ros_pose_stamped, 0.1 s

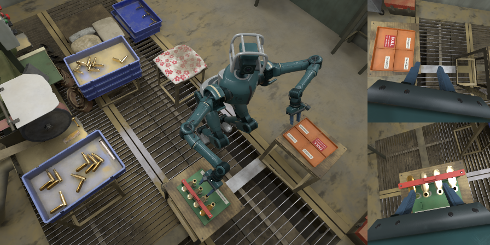R 493 -560 774, 6 -50 -86, -99 -11 0, 68. L 429 197 812, 53 -5 -85, -8 -100 1, 44. Base. Camera 720 -884 2259, -40 26 -88, 51 86 2
right_pose: {position: {x: 0.4926, y: -0.5596, z: 0.7742}, orientation: {x: 0.719, y: -0.643, z: 0.197, w: 0.174}}
right_gripper: {position: 0.0682}
left_pose: {position: {x: 0.4292, y: 0.1969, z: 0.8122}, orientation: {x: 0.960, y: -0.036, z: 0.276, w: 0.017}}
left_gripper: {position: 0.0436}
base: {forward: 0.0000, left: 0.0000, turn_left: 0.000}

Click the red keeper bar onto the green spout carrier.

right_pose: {position: {x: 0.4915, y: -0.5520, z: 0.7917}, orientation: {x: 0.719, y: -0.643, z: 0.196, w: 0.175}}
left_pose: {position: {x: 0.4292, y: 0.1968, z: 0.8122}, orientation: {x: 0.960, y: -0.036, z: 0.276, w: 0.017}}
base: {forward: -0.0002, left: -0.0001, turn_left: 0.000}
